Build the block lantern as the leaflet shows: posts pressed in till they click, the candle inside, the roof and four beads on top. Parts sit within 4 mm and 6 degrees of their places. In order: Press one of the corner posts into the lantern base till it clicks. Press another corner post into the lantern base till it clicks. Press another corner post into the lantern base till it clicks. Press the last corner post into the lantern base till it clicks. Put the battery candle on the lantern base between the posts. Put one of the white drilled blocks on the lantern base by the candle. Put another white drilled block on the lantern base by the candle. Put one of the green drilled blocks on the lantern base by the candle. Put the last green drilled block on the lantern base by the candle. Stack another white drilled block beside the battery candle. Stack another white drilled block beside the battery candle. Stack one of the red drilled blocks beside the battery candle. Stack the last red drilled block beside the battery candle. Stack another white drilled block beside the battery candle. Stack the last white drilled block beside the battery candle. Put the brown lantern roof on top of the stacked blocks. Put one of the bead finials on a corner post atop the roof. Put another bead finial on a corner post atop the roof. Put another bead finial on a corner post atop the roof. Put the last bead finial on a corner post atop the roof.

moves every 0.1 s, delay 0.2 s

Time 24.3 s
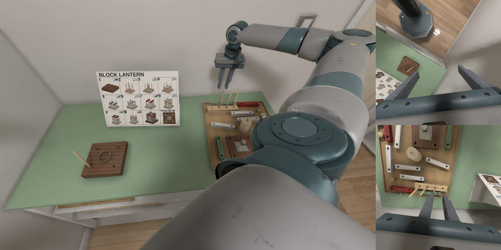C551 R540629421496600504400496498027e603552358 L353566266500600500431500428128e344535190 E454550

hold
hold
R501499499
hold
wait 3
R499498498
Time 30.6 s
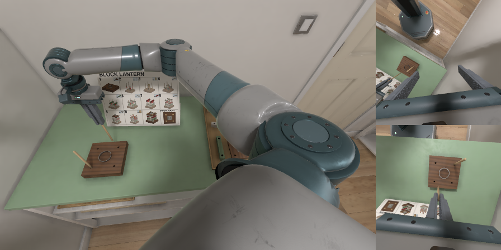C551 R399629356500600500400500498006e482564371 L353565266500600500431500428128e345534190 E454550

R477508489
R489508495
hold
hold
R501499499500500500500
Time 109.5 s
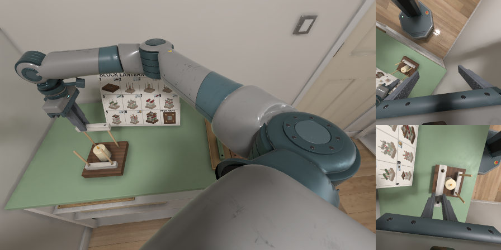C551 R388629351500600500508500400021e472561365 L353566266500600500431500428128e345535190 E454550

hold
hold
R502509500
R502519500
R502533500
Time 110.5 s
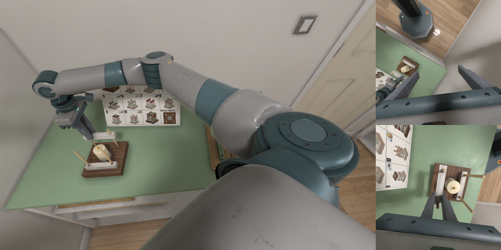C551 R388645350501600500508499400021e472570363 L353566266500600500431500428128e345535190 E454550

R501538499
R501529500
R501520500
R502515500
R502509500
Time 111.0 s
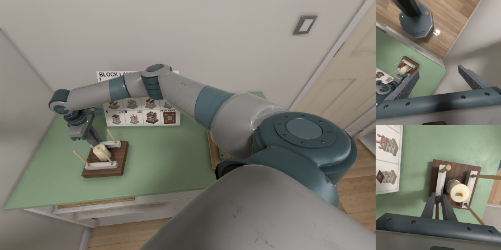C551 R388662350501600500508500400021e471579360 L353566266500600500431500428128e345535190 E454550

hold
hold
hold
R502499500500500500514
R502499500500500500507
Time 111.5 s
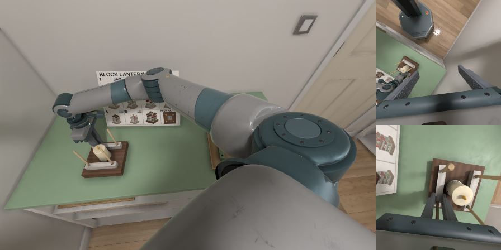C551 R388665350500600500508500400021e471581360 L353566266500600500431500428128e345535190 E454550

R502497500
R501489500
R501478500
R501461500
R501447499
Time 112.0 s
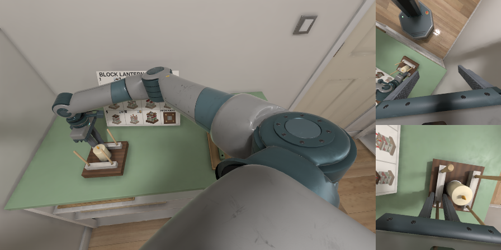C551 R388664350501600500508500400028e472581360 L353566266500600500431500428128e345535190 E454550

R501435500e499465508
R501430499e498461507
R505428500500503500500
R512432500500508500507
R531449502500513499500
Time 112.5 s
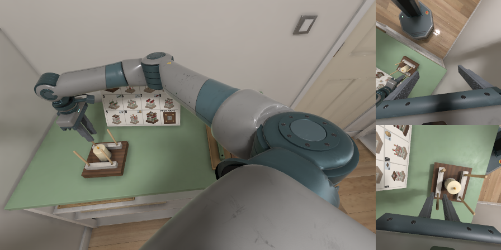C551 R388642350500600500508500400028e472571363 L353566266500600500431500428128e345535190 E454550

R550469503500518499500
R566486505500520499500
R574495506499521500500e561502530
R577499506499521500500e566503528
R577501505499522500500e566502524
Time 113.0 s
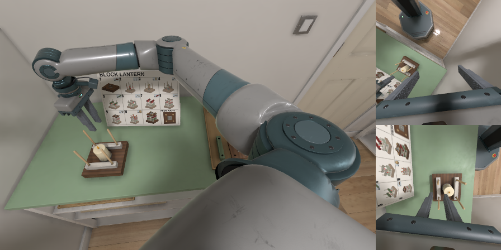C551 R403626352500600501488501401035e483562371 L353566266500600500431500428128e345535190 E454550

R577504504499522499500
R576507504499522499500
R576511505499522499500
R576514505499522499500
R575517505500522499500
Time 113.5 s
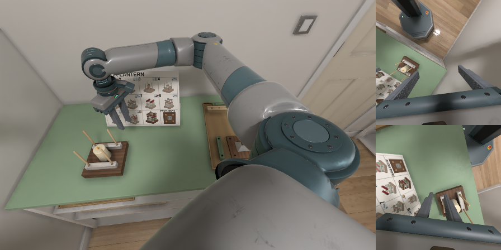C551 R432627354499600501460500408035e510563381 L353566266500600500431500428128e345535190 E454550

R574519504500522499500
R573522504500522499500
R572523503499522499500
R571525504499522499500
R571525504499522499500e570501486
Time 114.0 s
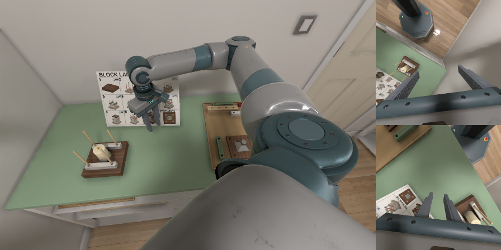C551 R460634356500600501435500424035e538566383 L353566266500600500431500428128e345535190 E454550

R571526504500522499500e571497483
R571526504500522500500
R571526504500521500500
R570526504500521500500
R570526503500521499500
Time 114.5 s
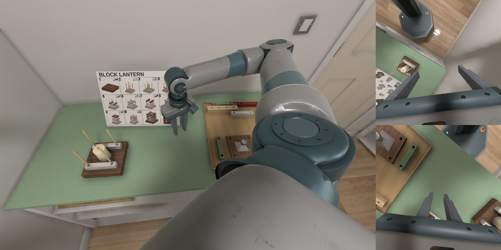C551 R488645359500600500415500447035e567566378 L353566266500600500431500428128e344535190 E454550

R570526503500522499500
R570525504500522500500
R569525504501521500500
R564523504501519500500
R557520503501517500500
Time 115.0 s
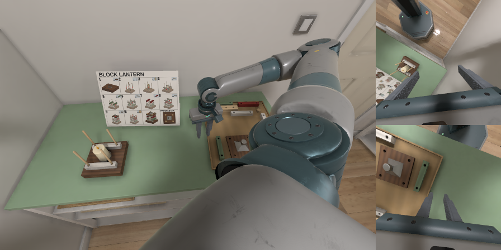C551 R515656361500600500403500474035e593561366 L353565266500600500431500428128e344535190 E454550

R544515502500513500500
R531511501500510500500
R518506500
hold
hold
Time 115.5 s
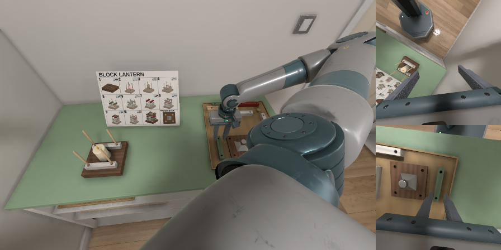C551 R534663362500600500400500494035e607553355 L352565266500600500431500428128e344535190 E454550

hold
R501499499
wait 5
R499499499
R498499498
hold
hold
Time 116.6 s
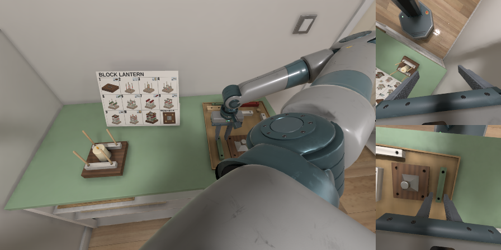C551 R535663362500600500400500496035e608552354 L353565266500600500431500428128e344535190 E454550

hold
hold
R499505500
R498512501500501500500
R497519501
R498522500
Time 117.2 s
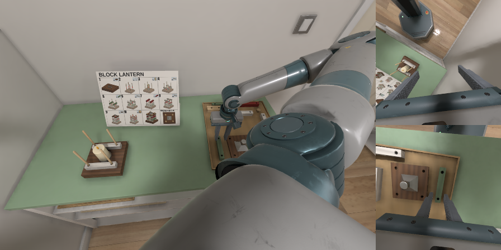C551 R535664362500600500400500496035e607553354 L353565266500600500431500428128e344535190 E454550

R499521499
R500517499
R500510499
hold
hold
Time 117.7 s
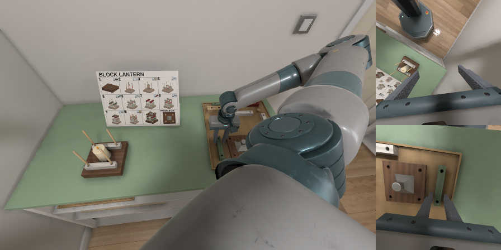C551 R534672363500600500400500496035e604556357 L353565266500600500431500428128e344535190 E454550

R500500499500500500465
hold
hold
hold
hold
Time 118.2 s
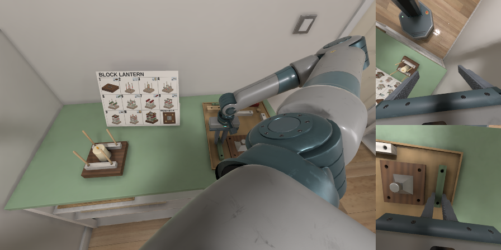C551 R534673363501600500400501496021e603557358 L353565266500600500431500428128e344535190 E454550

hold
R500489499
R499478499
R492464499
R482456497500499500500
R465459495
R449466494
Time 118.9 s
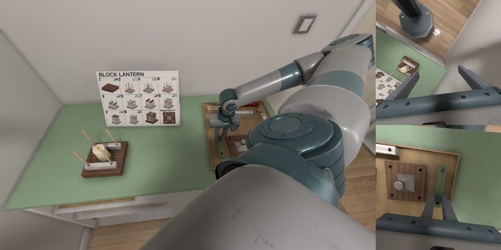C551 R533666363500600500400500496021e605555357 L353565266500600500431500428128e344535190 E454550

R437474494
R431477494500499500500e447525538
R430478493
R430478493
R430478492
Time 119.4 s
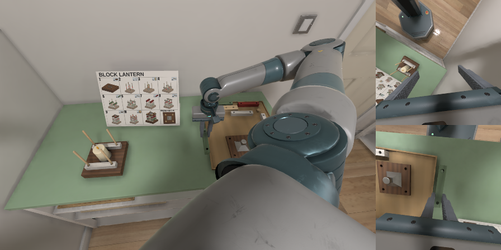C551 R512654361501600500400500495021e595561364 L353566266500600500431500428128e344535190 E454550

R430478492500499500500
R430478493
R429478493e423509523
R429478493e423506519
R430478492501499501500e424501515
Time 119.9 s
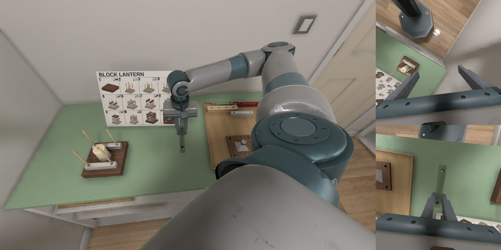C551 R484646358501600500400501494021e569568377 L353566266500600500431500428128e344535190 E454550

R430478492
R430478493501499501500
R430478493
R430478493
R430478493
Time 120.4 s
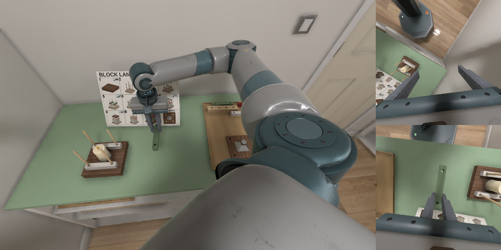C551 R457638356501600500400501493021e539569383 L353566266500600500431500428128e345535190 E454550

R431479492500499500500
R436480493
R443482494
R456485495
R468489497e469492492
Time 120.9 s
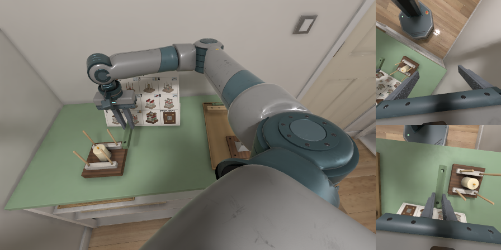C551 R430630353502600500400502493021e511567381 L353566266500600500431500428128e345535190 E454550

R482493498
hold
hold
hold
hold
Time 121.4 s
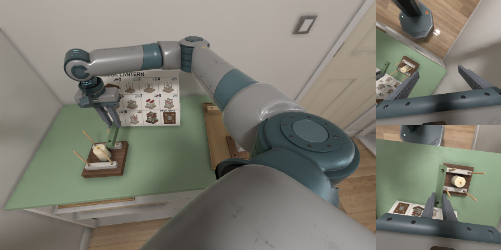C551 R419627352501600500400501492021e499564378 L353566266500600500431500428128e345535190 E454550

hold
hold
R502499500
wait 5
R492500495
R483500491
R474501488500500501500
R472502487
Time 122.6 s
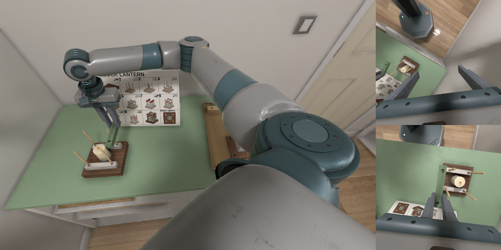C551 R418627351501600500400501492021e499564378 L353566266500600500431500428128e345535190 E454550

R478505490
R487508493
R495509497
R500509499
R501506500
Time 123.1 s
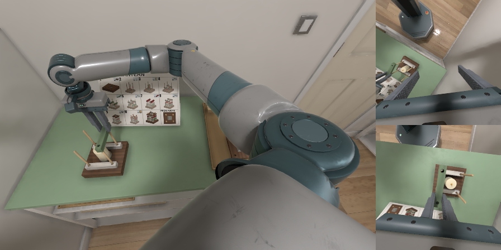C551 R409629348501600500400501492021e490566375 L353566266500600500431500428128e345535190 E454550

hold
hold
hold
hold
R502510499
R502521499
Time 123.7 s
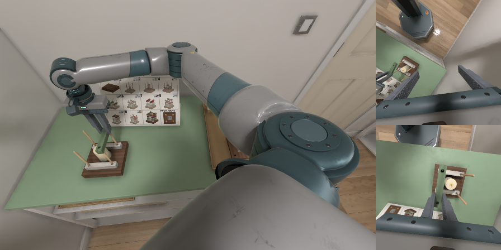C551 R409631348500600500400500492021e490567374 L353566266500600500431500428128e345535190 E454550

R502537499
R501546500
R501552500e500527494
R501551500e500525494
R502543500
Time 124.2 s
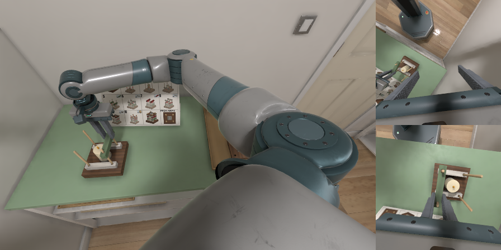C551 R409643348501600500400501493021e490573373 L353566266500600500431500428128e345535190 E454550

R502533499
R502523499
R502516499
R502510500
hold
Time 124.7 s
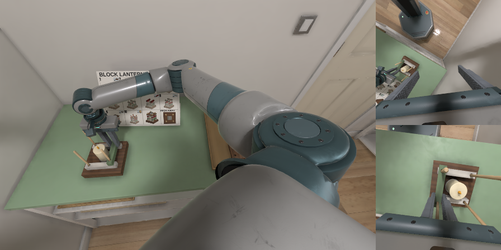C551 R409658347500600500400500493021e491581371 L353566266500600500431500428128e345535190 E454550

hold
hold
R502500500500499500515
R502500500500499500507
hold
hold
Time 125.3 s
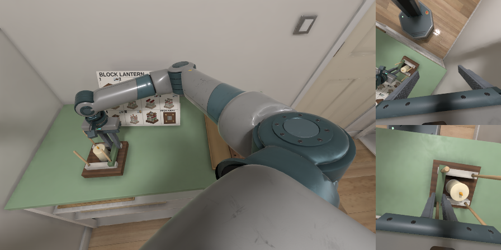C551 R409660348500600500400500492021e491582371 L353566266500600500431500428128e345535190 E454550

hold
hold
R500496499
R500488499
R500477499
R501461500
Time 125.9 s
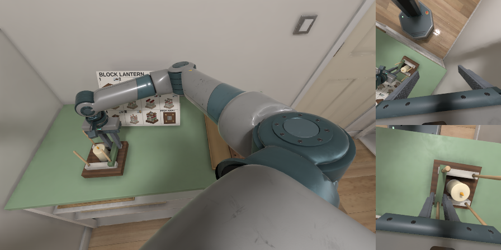C551 R409660348500600500400500492028e491582371 L353566266500600500431500428128e345535190 E454550

R501447500
R501435500e497464507
R503431501500501500500
R515440508500506500500
R530457515500512499500
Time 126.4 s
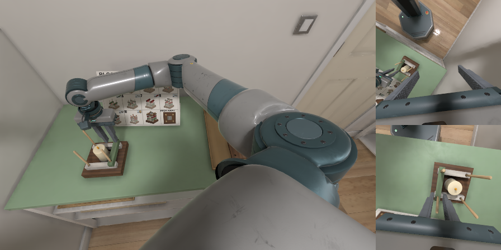C551 R409645347500600500400500492028e491575373 L353566266500600500431500428128e345535190 E454550

R546479524500516499500
R558496531500518499500
R564508534500518500500
R566513535500518500500e567505514
R566514536500518500500e569503511
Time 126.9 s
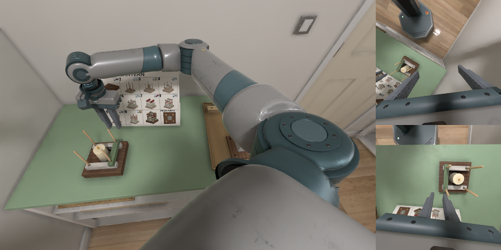C551 R420629354500600500400500506028e502566379 L353566266500600500431500428128e345535190 E454550

R566515535500518499500
R566515535500517499500
R566514535500517499500
R566514535500517500500
R567514535500518500500
